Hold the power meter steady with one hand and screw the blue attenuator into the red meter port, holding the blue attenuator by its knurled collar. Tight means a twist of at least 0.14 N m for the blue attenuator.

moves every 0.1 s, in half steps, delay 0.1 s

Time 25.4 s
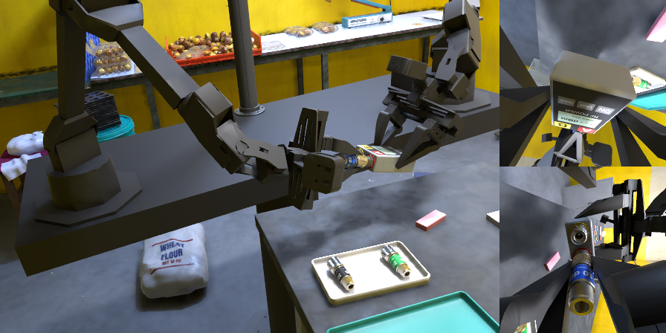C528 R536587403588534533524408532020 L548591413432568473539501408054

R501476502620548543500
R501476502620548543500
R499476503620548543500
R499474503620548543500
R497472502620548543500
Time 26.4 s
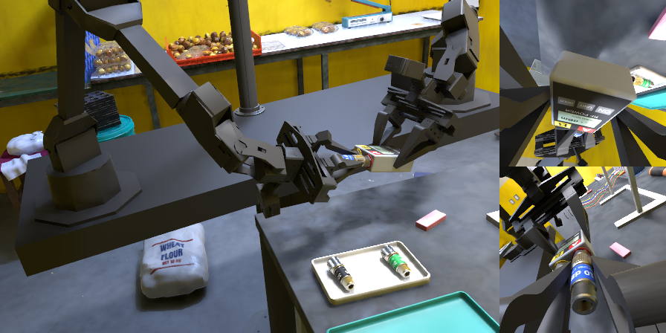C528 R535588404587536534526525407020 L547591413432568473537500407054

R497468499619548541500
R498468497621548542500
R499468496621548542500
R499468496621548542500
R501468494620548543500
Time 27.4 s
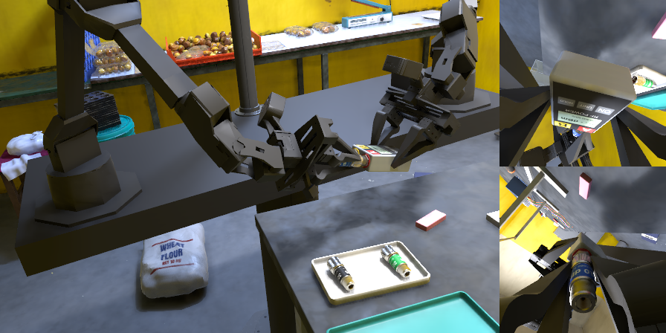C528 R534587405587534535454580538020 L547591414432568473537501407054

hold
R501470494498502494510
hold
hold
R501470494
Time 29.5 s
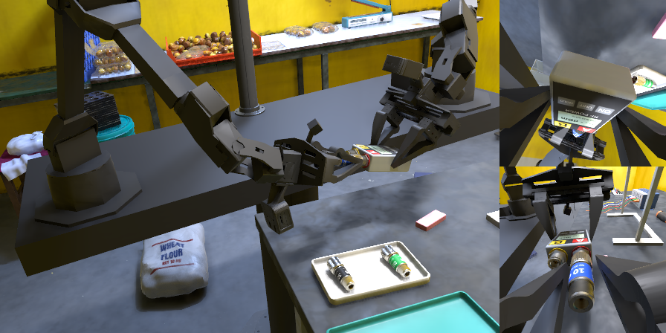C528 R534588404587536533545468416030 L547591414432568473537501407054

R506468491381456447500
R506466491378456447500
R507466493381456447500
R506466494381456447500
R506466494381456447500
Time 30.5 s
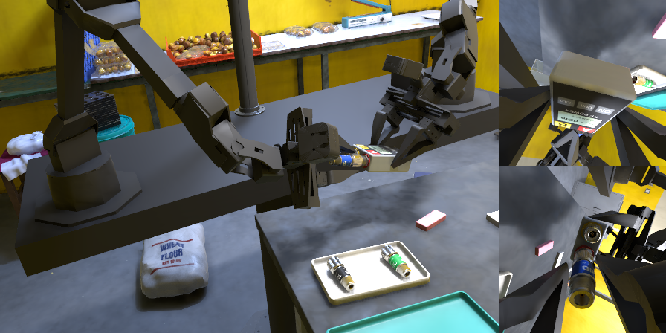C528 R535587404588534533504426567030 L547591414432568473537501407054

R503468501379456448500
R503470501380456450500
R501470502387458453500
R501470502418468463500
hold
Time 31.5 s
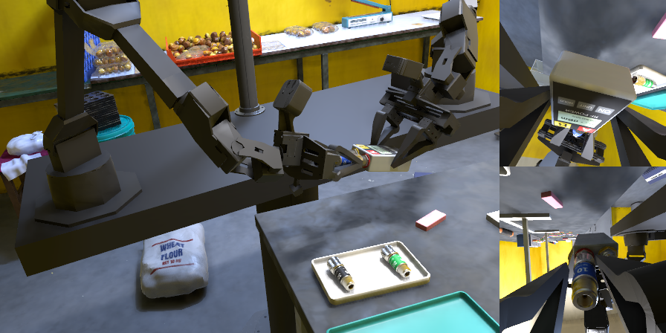C528 R534587404588534534457525587030 L547591414432568473537501407054

hold
R504470495504504495500
R504470495536516507500
R504470495573530523500
R506470494604542534500
R504470492615546539500
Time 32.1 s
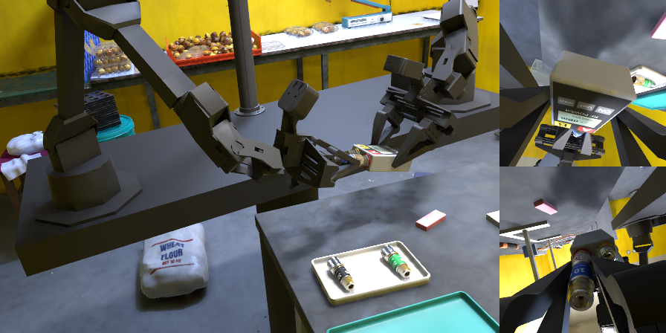C528 R534587404588534534462507592020 L547591413432568473537501407054

R504470492616548541500
R506472491616548541500
R506472491615548539500
R503472491613548540500
R503474491613548540500
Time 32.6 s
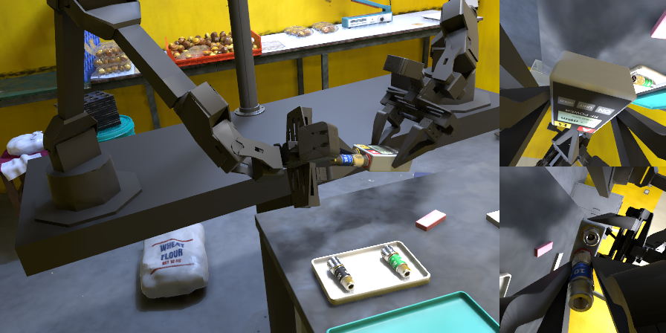C528 R535587404588534533508420560020 L547591413432568473537500407054

R503474491616548541500
R503474493613546540500
R503476493613546540500
R503476493613546540500
R503476493613548540500
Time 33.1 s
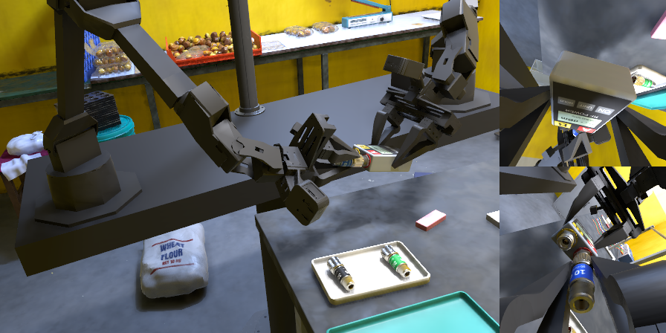C528 R535587404588535533544415472020 L547591413432568473537501407054

R503476493614548542500
R501474494614546542500
R502474496614546542500
R502472496613546540500
R502472496613546540500
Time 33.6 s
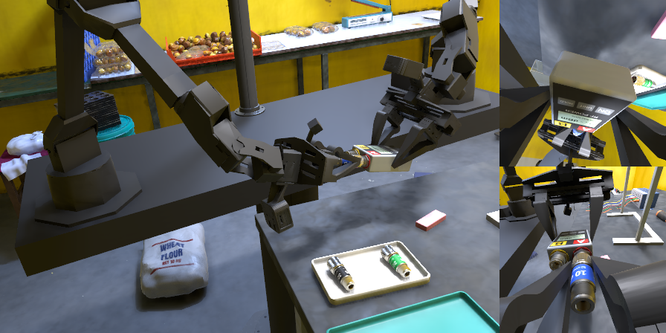C528 R534588404587536533540487409020 L547591414432568473537500407054

R504470495615546539500
R504470495615546539500
R505470497615548539500
R505468497616548541500
R507468496618548539500
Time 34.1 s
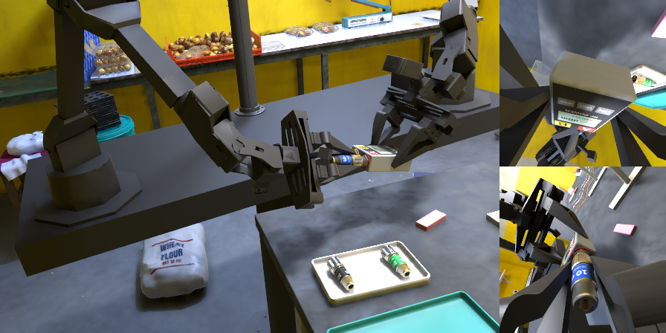C528 R534588405587536534500570428020 L547591414432568473536500407054

R505468497618548539500
R507468496616546538500
R507468496616546538500
R507468496611544537510
R507468496579532524500
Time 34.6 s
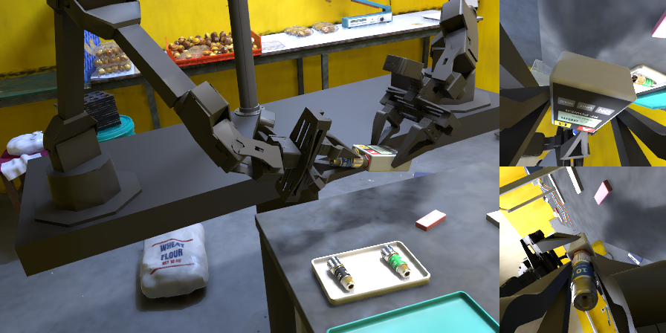C528 R534587405587535534459591512023 L547591413432568473537500407054

R505470497541518511500
hold
R505472497494500492500
R505472497460486479500
R505474497423470464500
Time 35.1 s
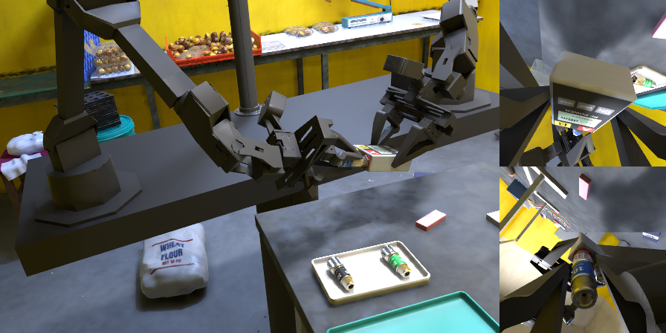C528 R534587405587534534453579539030 L547591413432568473537501407054

R503476498395460454500
R503476498383456451500
R504476495379456448500
R504476495379456448500
R504476495379454448500
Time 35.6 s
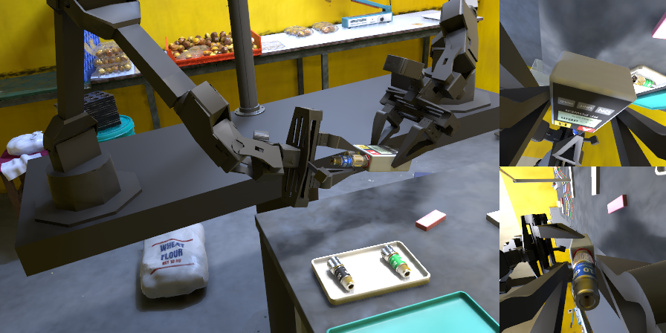C528 R534587405587535534476592468030 L547591413432568473537501407054

R504478495380456450500
R506478494380456450500
R504476492380456450500
R506476494380456450500
R504476492380456450500
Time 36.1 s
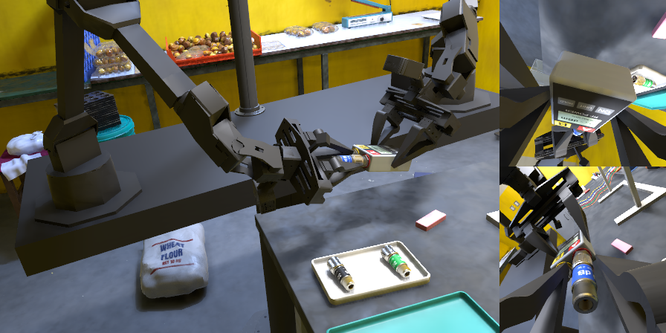C528 R534587404587536534526524407030 L547591413432568473537501407054

R506474491380456450500
R507474493380456450500
R507472493380456450500
R507472493379456448500
R507470493381456447500
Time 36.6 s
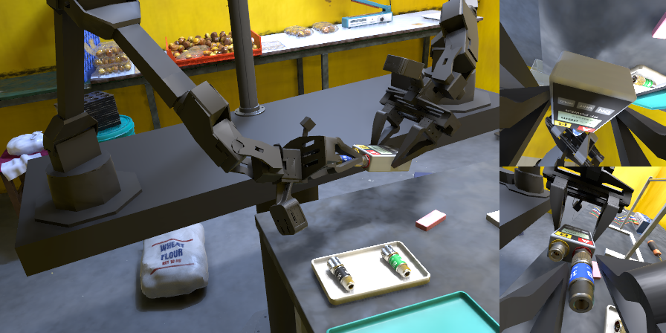C528 R534588404587536533549438439030 L547591413432568473537501407054

R508470494381456447500
R507470496382456449500
R507470496382456449500
R505470497380456450500
R506470498379454448500
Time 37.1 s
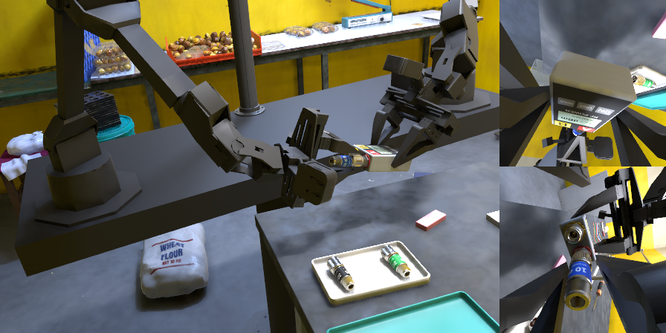C528 R535587404588535532527407526030 L547591413432568473537501407054

R504470499379454448500
R504468499381454447500
R504468499381454447500
R504470499382456449500
R504472499382456449500
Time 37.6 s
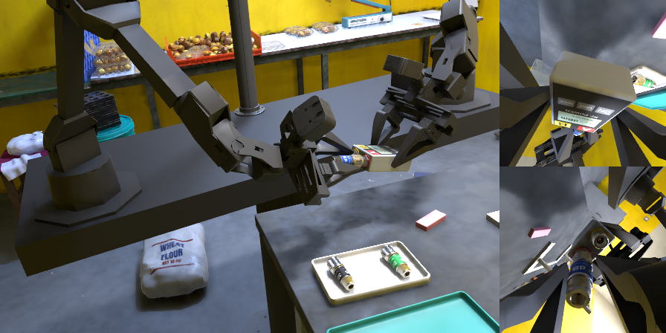C528 R535586404588534533481461590030 L547591413432568473537501407054

R504472499387458450500
R503472501420470462500
R504472499457484478500
R503474498
hold
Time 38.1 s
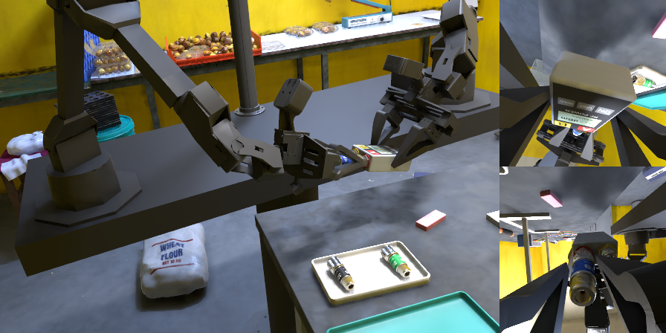C528 R535586404588533533458524587030 L547591413432568473537501407054

R503474498496500493470
hold
hold
hold
R505474497505502497500
R504472495537516509500
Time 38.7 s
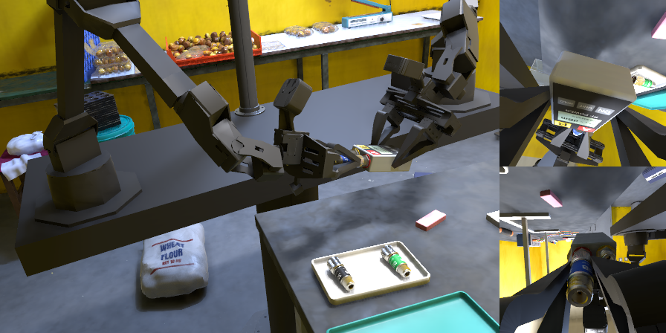C528 R535586405588534534457525587020 L547591413432568473537501407054

R506472494573530523500
R506474494603540535500 L494472494
R506474494612546538500
R506474491615546539500
R506474491616548541500
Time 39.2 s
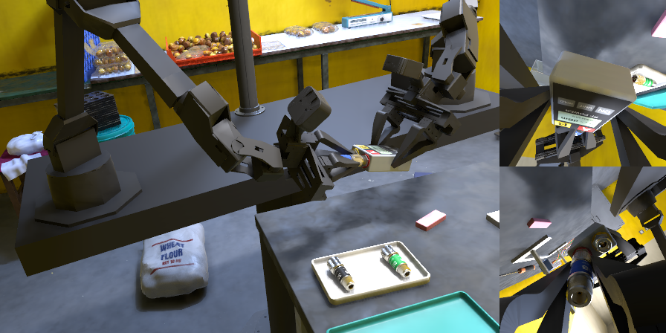C528 R535586404588534533480462590020 L547591413432568473536500407054

R506474491616548541500
R507476493616548541500
R506476494615546539500
R506476494615546539500
R505476497615546539500
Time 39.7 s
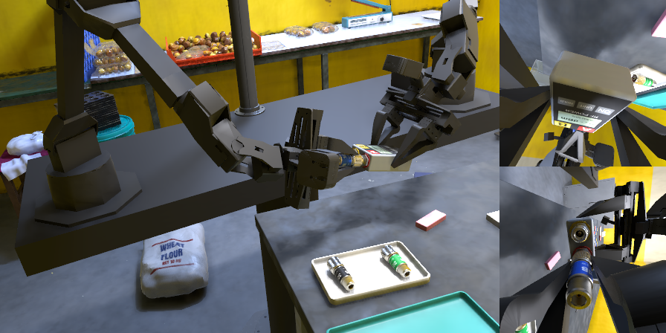C528 R535587404588535532523409535020 L547591413432568473536500407054

R505476497615546539500
R505476497616546541500
R506476498616546541500
R506474498616546541500
R506474498615546539500
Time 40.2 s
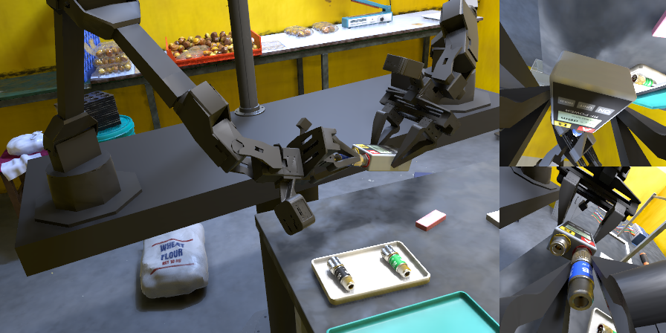C528 R534588404588536532548431447020 L547591413431568473537500407054

R506474498615546539500
R506472498615546539500
R506472498615546539500
R506472498615546539500
R506470498615548539500
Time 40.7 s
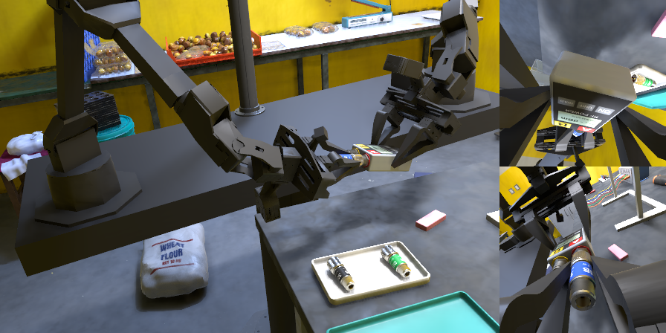C528 R534588405587536534527523406020 L547591413432568473537500407054

R507470496618548539500
R507470496618548539500
R507470496618546539500
R507470496615546539500
R508470494615546539500
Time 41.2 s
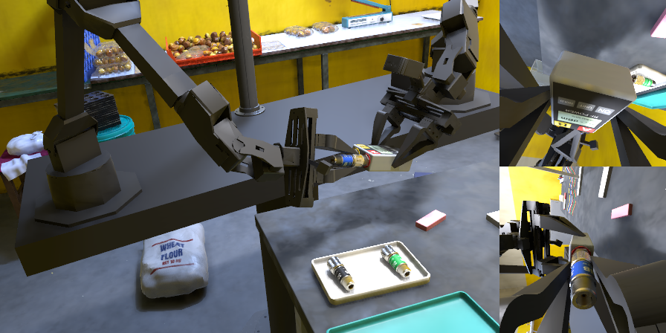C528 R534587405587536535485585450020 L547591413432568473537500407054

R507470493616548541500
R507472493611544537510
R507472493579532524500
hold
hold
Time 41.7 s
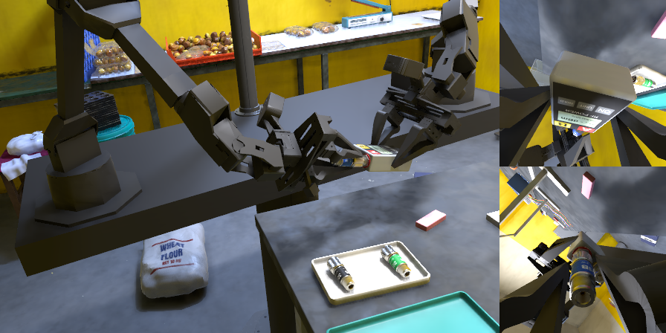C528 R535586405587534535454581537030 L547591413432568473537501407054

R506476494496500493500
R506476494461486481500
R506478494422472466500
R506478494392460454500
R506478494383458451500
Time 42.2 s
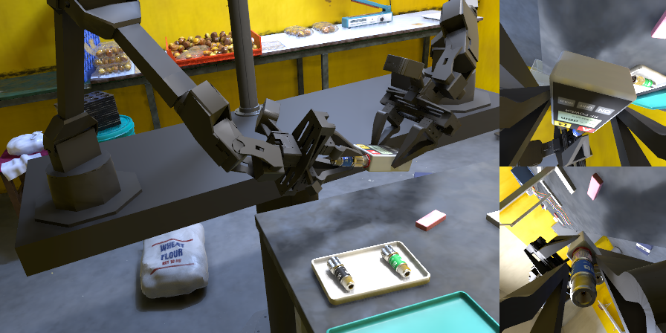C528 R534587405587534535457588521030 L547591413432568473537501407054

R506478494380456450500
R506478494380456450500
R506478494380456450500
R504478492379456448500
R504478492379454448500
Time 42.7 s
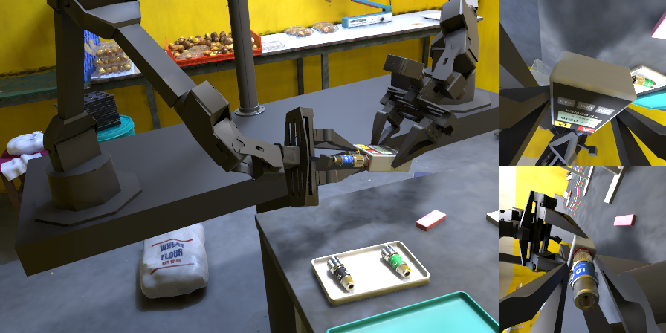C528 R534587405587535534494577436030 L547591413432568473537501407054

R506478491380456450500
R506478491380456450500
R506478491380456450500
R506476491380456450500
R506476491380456450500
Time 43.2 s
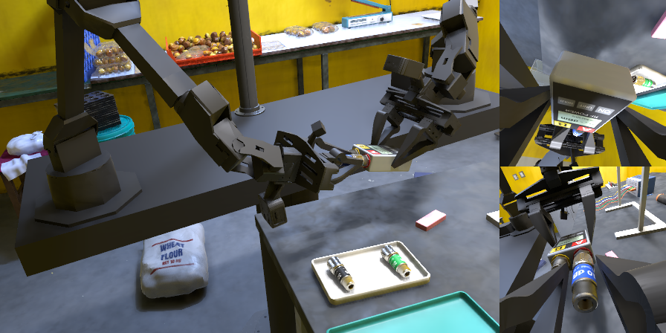C528 R534587405587536533540487409030 L547591413432568473537501407054

R508474490380456450500
R508472490379456448500
R508472490381456447500
R509470492381456447500
R507470493381456447500
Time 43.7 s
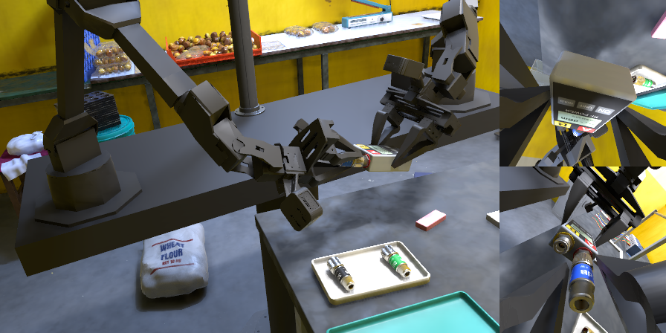C528 R535587404588536533547420463030 L547591413432568473537501407054

R507472493381456447500
R507472496381456447500
R507472496382456449500
R505472497382456449500
R506474498382456449500
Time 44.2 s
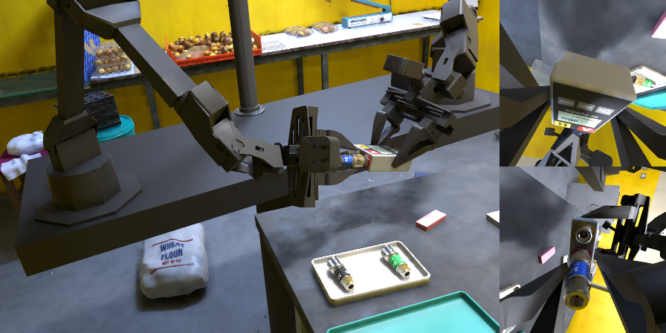C528 R535586404588534532509420559030 L547591413432568473537501407054

R506474498380456450500
R506474498380456450500
R504474499380456450500
R504474499386456451500
R504474499418468463500
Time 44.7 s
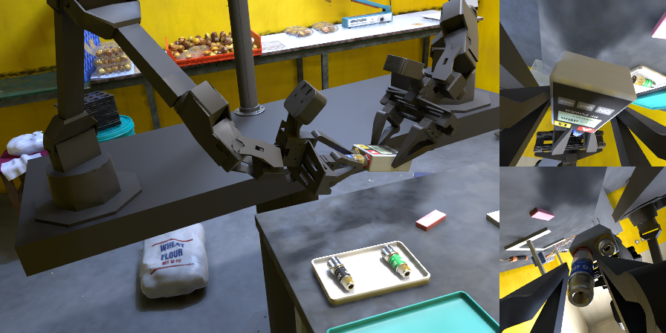C528 R535586404588534533470487594030 L547591413432568473537501407054

hold
R505474497
hold
R505474497496500493470
hold
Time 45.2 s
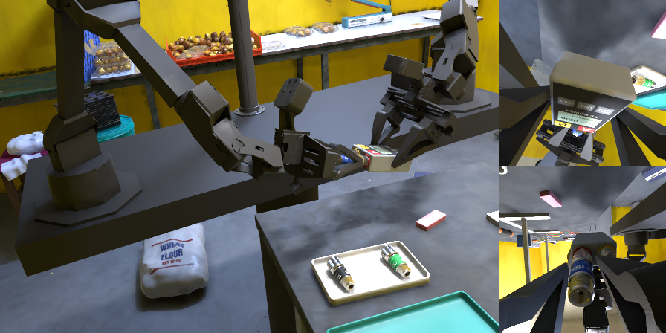C528 R535586405588534534457524587030 L547591413432568473537501407054

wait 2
R507474496504502495500
R506474494536516507500
R506474494573530523500
R507474493605542536500
R507476493615546539500
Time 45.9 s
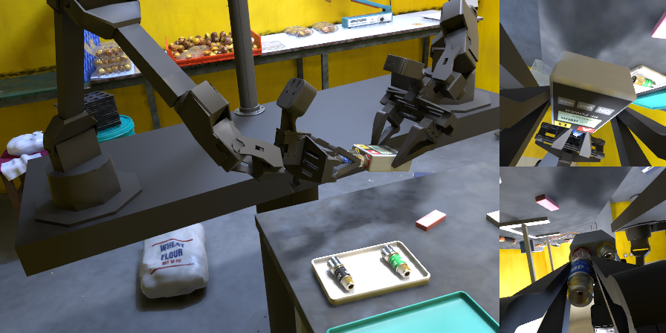C528 R535586405588534534462506592020 L547591413432568473537501407054

R507476493616548541500
R507478493616548541500
R507478493616548541500
R506478494616546541500
R506478494615546539500
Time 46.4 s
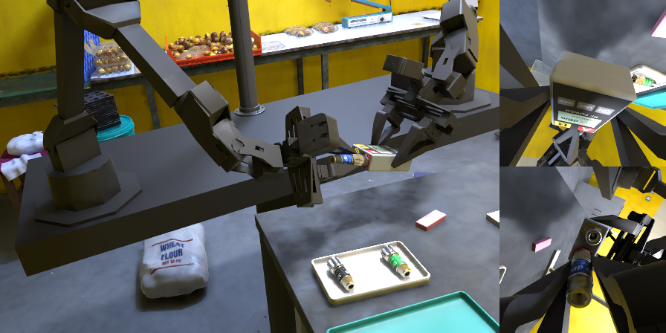C528 R535587404588534532504426567020 L547591413432568473536500407054

R507478496615546539500
R507478496615546539500
R505478497616546541500
R506478498616546541500
R506478498616546541500
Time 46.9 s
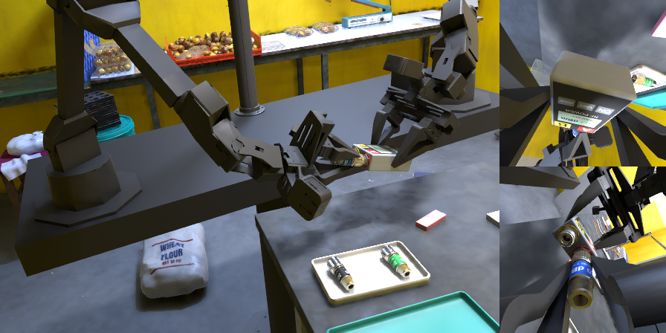C528 R535587404588535532542411481020 L547591413431568473537500407054

R506478498615546539500
R507476500615546539500
R507476500616546541500
R507476500618546539500
R507474500618546539500
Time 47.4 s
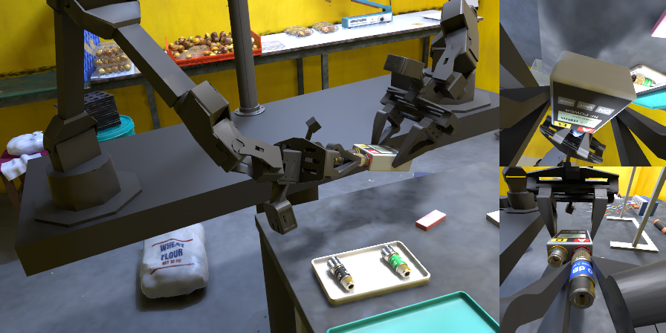C528 R534588404587536533542477412019 L547591413432568473537500407054

R507474500615546539500
R506474498618546539500
R506474498618546539500
R508474497618546539500
R508474497616546541500
